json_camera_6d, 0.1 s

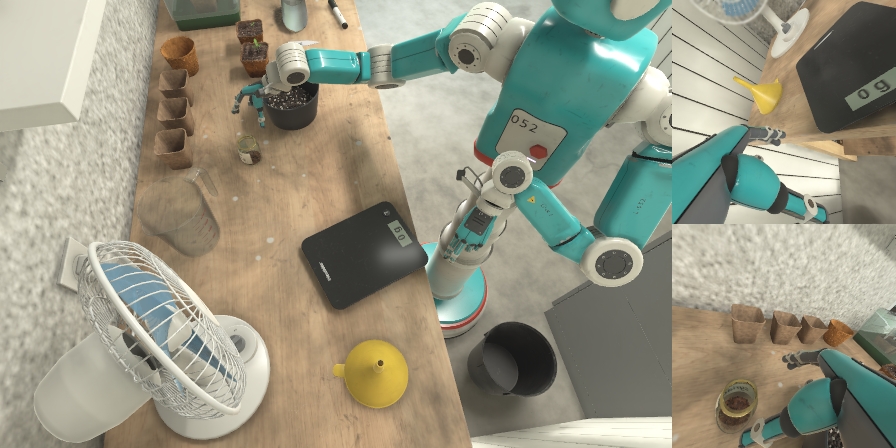R -191 -234 837, -26 77 58, -82 -49 29, 63, tips 10 -8 81, 16 69 82, 4 70 83, -6 27 44, -14 25 40. L 232 34 716, 4 46 89, 60 -72 35, 63, tips 10 8 81, 16 -69 82, 4 -70 83, -7 -27 44, -15 -25 40. Camera 738, -3 -46 -89
{"right": {"position": [-0.191, -0.234, 0.837], "rotation": [-0.513, 0.404, -0.757, -0.819, -0.495, 0.291], "gripper": 0.063, "thumb": [0.010, -0.008, 0.081], "index": [0.016, 0.069, 0.082], "middle": [0.004, 0.070, 0.083], "ring": [-0.006, 0.027, 0.044], "little": [-0.014, 0.025, 0.040]}, "left": {"position": [0.232, 0.034, 0.716], "rotation": [-0.797, -0.520, 0.306, 0.602, -0.718, 0.349], "gripper": 0.063, "thumb": [0.010, 0.008, 0.081], "index": [0.016, -0.069, 0.082], "middle": [0.004, -0.070, 0.083], "ring": [-0.007, -0.027, 0.044], "little": [-0.015, -0.025, 0.040]}}

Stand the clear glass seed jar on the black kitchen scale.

{"right": {"position": [-0.193, -0.217, 0.854], "rotation": [-0.513, 0.404, -0.757, -0.819, -0.495, 0.291], "gripper": 0.063, "thumb": [0.010, -0.008, 0.081], "index": [0.015, 0.069, 0.082], "middle": [0.004, 0.070, 0.083], "ring": [-0.006, 0.027, 0.044], "little": [-0.014, 0.025, 0.040]}, "left": {"position": [0.232, 0.034, 0.716], "rotation": [-0.797, -0.521, 0.305, 0.602, -0.717, 0.350], "gripper": 0.063, "thumb": [0.010, 0.008, 0.081], "index": [0.016, -0.069, 0.082], "middle": [0.004, -0.070, 0.083], "ring": [-0.007, -0.027, 0.045], "little": [-0.014, -0.025, 0.040]}}
